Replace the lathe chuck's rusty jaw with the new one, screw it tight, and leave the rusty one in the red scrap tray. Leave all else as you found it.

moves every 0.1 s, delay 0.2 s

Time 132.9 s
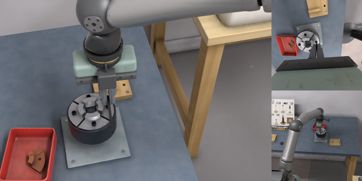C550 R491657376501600500597499525004e576574358

R501500501500464500500
R501500501500477500500
R500500501500488500500
R500501500500495500500
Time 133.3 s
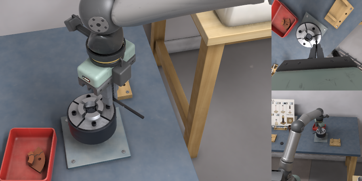C550 R492657377500600501557499582004e578574362

R500502500
R500503500
R500504500
hold
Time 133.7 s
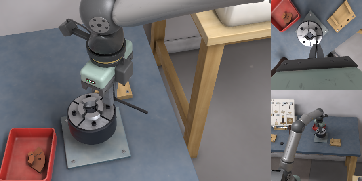C550 R492657377500600501548499588004e578574363

hold
hold
R500500500500514500500
R499500499500529500500
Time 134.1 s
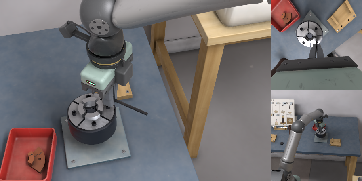C550 R492658377500600501548499588004e578574363

R499500499500542500500
R498500499500551500500
R498500499500554499500e494503485
R498500499500555499500
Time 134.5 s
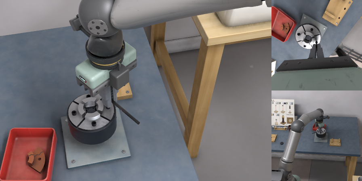C550 R492658376500600500578499562004e577574361

R498500500501556500500
R498500501500556500500
R498500501500555500500
R498500502500555499500
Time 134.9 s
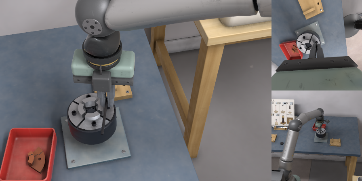C550 R491658376501600500598499483004e575575355

R499500502500555499500
R499501502500556500500
R500500502500556500500
R501500502500555500500
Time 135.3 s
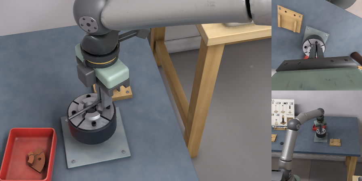C550 R489658377500600499552499415004e573576351

R501501502500555500500
R502501502499556500500e496504486
R502501502499555499500
R502501501500555499500
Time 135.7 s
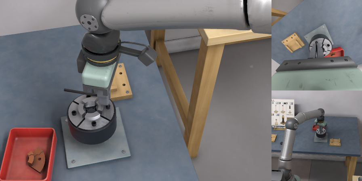C550 R489658378498600500470499405004e572577347

R503500501500555500500
R503500500500555500500
R503501500499556500500
R503501499499556500500
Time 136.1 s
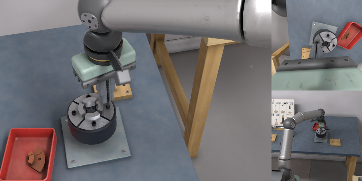C550 R490658379498600500408498460004e571579340

R503500499500555500500e495508482
R502500498500553500500
R502500498500546500500
R501500498500536500500
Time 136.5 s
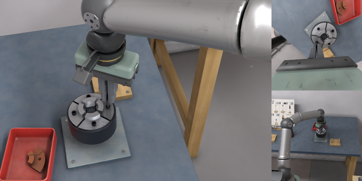C550 R491658379498600501406498533004e569581334

R501500499500524500500
R500500499500514500500
R500500500499507500500
hold
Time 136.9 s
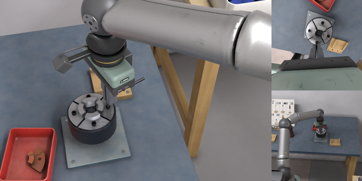C550 R492658379499600502447498585004e568584329

hold
R500497500
R500495500501498500500
R499495500500486500500
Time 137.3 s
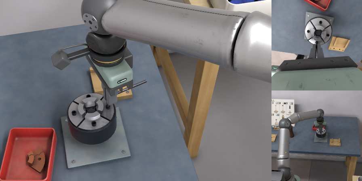C550 R492658378499600501452499588004e567584329

R499498501500471500500
R499500502500458500500
R498500501500449500500
R497500501500445500500
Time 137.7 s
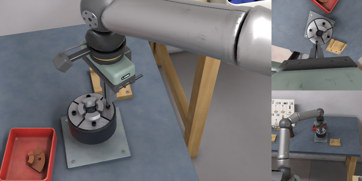C550 R492657379499600501434498575004e568583331

R497500501500445500500e502495513
R497499500500445500500
R497500499500444500500
R498500499500444500500
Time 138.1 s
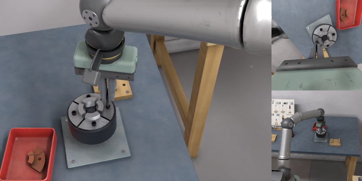C550 R491657379498600500400498503004e570580337

R498500498500445500500
R498500498500445500500
R499500498500444500500
R500500497500444500500
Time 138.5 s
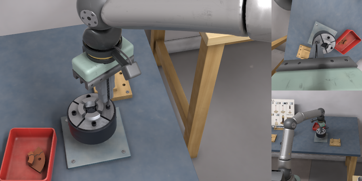C550 R490657378499600499432498427004e571578344

R500500497501445500500
R500500497501445500500e502498507
R501500497500444500500
R502500498500444500500
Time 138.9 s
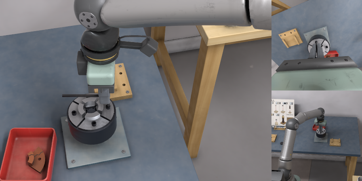C550 R489657377500600499511499401004e573576349

R503500499500444500500
R503500498500444500500
R502500499500445500500
R502500500500445500500
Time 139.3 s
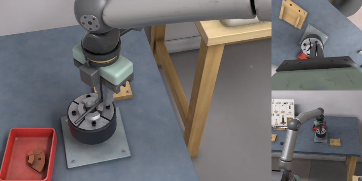C550 R490657376500600499583499444004e574575354

R503500501500445500500
R503500501501444500500
R503500501501446500500e504499507
R502500502500454500500
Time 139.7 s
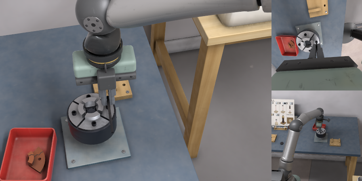C550 R491657376501600500597499525004e576574359

R501500502499464500500
R500500502500477500500
R500500500500488500500
R500501499500495500500
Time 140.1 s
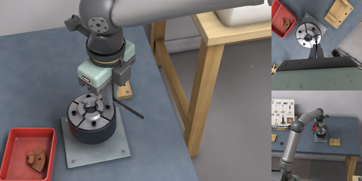C550 R492657377500600501557499582004e578574362

R500502500500498500500
R500503500
R500504500
hold
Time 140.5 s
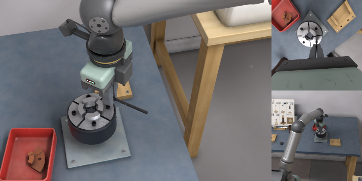C550 R492657377500600501547499588004e578574363

hold
hold
R500500500500514500500
R499500499500529500500
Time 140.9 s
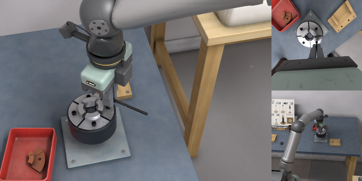C550 R492658377500600501547499588004e578574363

R499500499500541500500
R498500499500549500500
R498500499500552500500
R498500499500553500500
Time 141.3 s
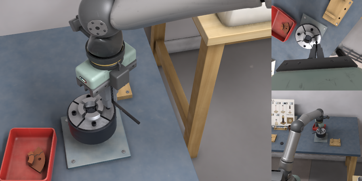C550 R492658376501600501577499563004e577574361

R498500500500553500500
R498500501500553499500e494503487
R498500501500553499500
R498500501500553500500
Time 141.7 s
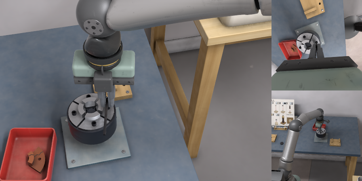C550 R491659376500600500599500488004e575575356

R499500502500553500500
R499500502500553500500
R500500502500553500500
R500500502500553500500
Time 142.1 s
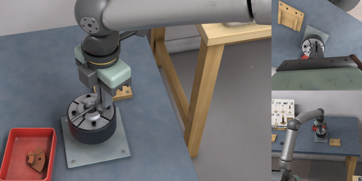C550 R490659377500600499559499419004e573576351

R501500502499554499500
R501500502499554499500
R502500502500553500500e496504485
R502500502500552500500
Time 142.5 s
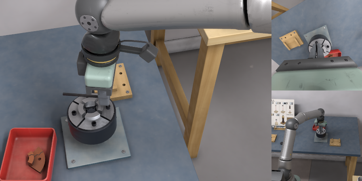C550 R489659378499600499481499402004e572577347

R502500501500546500500
R502500501499539500500
R502500500500532500500
R501500500500527499500
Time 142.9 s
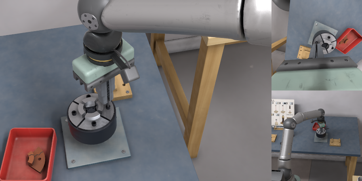C550 R490659379498600500418498443004e571579341

R501500500500525500500
R501500500499524500500
R501500500500524500500
R501500499500524500500
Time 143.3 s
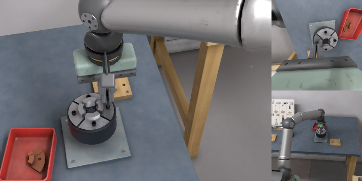C550 R491659379499600501401499485004e570580338

R501500499500524501500
R501500499500524500500
R501500499500525500500
R501500499500525501500e498504490
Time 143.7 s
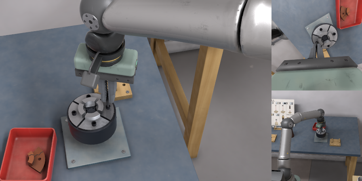C550 R491659379499600501401498517004e569581336

R501500499500525501500
R501500499500525500500
R501500499499519501500
R500500499500513501500
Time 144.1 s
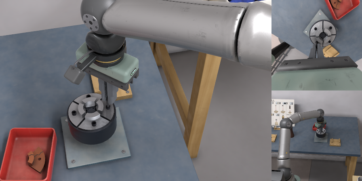C550 R492659379499600502416498555004e568582332

R500500499500510500500
R500500500500510500500
R500500500500510501500
R500500500500497500500
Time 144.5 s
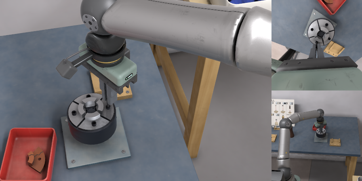C550 R492659379500600502429499571005e568583331

hold
hold
hold
hold
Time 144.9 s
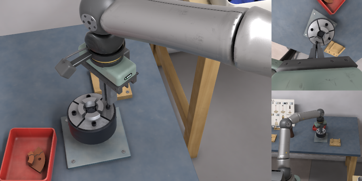C550 R492659379500600501430499571004e567583331

R500500500500506501500
R501500500500512501500
R501500499501515501500
R501500499501515501500
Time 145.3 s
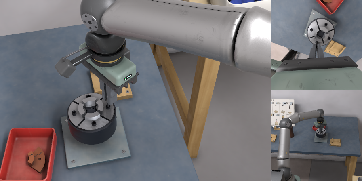C550 R492659379500600501433499574005e568583331

R501500499500510500500
hold
hold
R500500500500489501500
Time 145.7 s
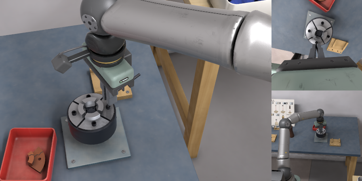C550 R492659379500600501444499583006e567584329

R500500501500477501500
R500496501500484500500
R500491502500493500500
R501486509500488500500
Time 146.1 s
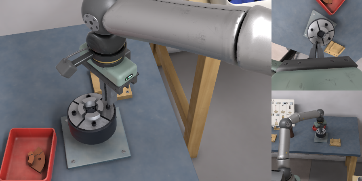C550 R492659379499600501430498572004e568583331

R503487516500478499500
R503496524499469499500
R504505530499462499500
R504510532499459499500
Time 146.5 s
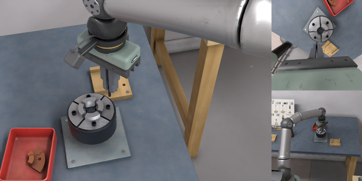C550 R493654384499600501413499549004e569581335

R504514530499459499500
R504518529498459500500e493506523
R504520529498459500500
R504524530498460500500
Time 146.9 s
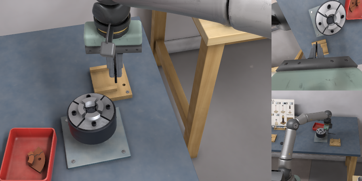C550 R495659397501600499401501489004e567581347

R503529530498462500500
R503529524499470500500
R503526516499479501500
R501519509500487501500
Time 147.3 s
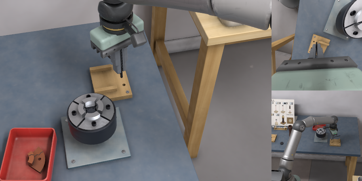C550 R496670410503600496423500436004e564585358

R500513504500493500500
R500506501
R500501501500499500500
hold
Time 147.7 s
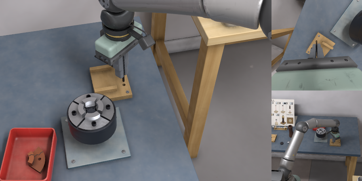C550 R497678414503600496436499423004e562589363

hold
hold
R500504499500501499500
R500508498
R500510499501501499500
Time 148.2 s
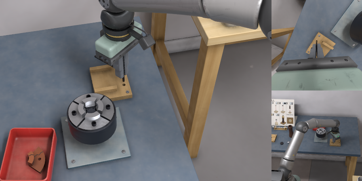C550 R497678414503600496436499423004e562589363

R501509500
R500508500
R500507500
R500506500
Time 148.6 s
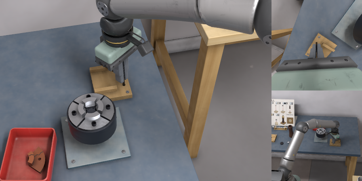C550 R497682414504600497435500424004e561590363

R500505500
R500503500
hold
hold
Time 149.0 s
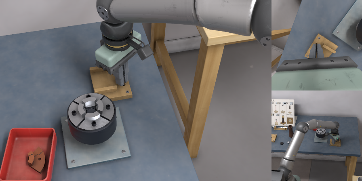C550 R497685414504600497435500424004e560591363

R500500500500500500510
R500500500500500500508
hold
hold
R498500501497499502500
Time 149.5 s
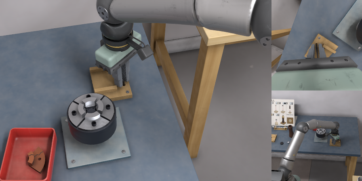C550 R497685414504600497435500424012e560591363

R495498503494499505500
R493497505489500509500
R494498504485500512500
R495499504483501514500
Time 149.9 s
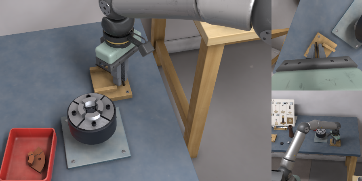C550 R496684414499600490436492423012e560591366

R495498502482501514500
R496498501482501514500
R497498501482501514500
R498498501482501515500
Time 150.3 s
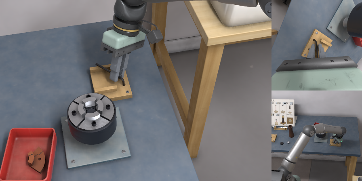C550 R494684416481593469439464429012e565591379

R498499501482502515500
R499499500482502514500
R500499500482501514500e506515526
R500499500485501512500
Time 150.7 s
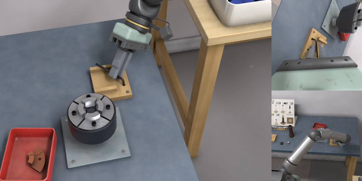C550 R492683416459572444452431447012e571593392

R500499500489501509500
R500499500493500506500
hold
R500500500499500500488
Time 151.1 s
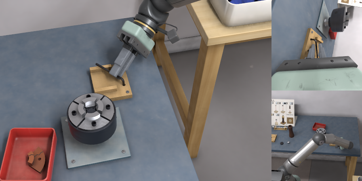C550 R492682416448551432464414463012e573599402

R500500499
hold
hold
hold
hold
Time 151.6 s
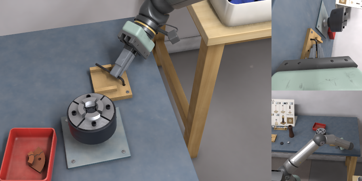C550 R492682416447550431465413464004e574600403

R500495500
R500489500501500500500
R500484500504498503500
R500481500508495506500
R498481501517489513500
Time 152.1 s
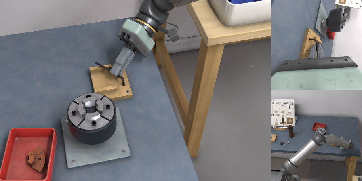C550 R492680416447550431465414464004e574599402

R496482501525484520500
R496487502529480522500
R497494502531478522500
R496498501531477521500
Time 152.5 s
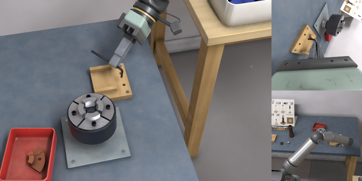C550 R491672416447556436489421439004e577592399

R496500501531476520500
R497502502531474519500
R497502502531474518500
R497503502531473516500
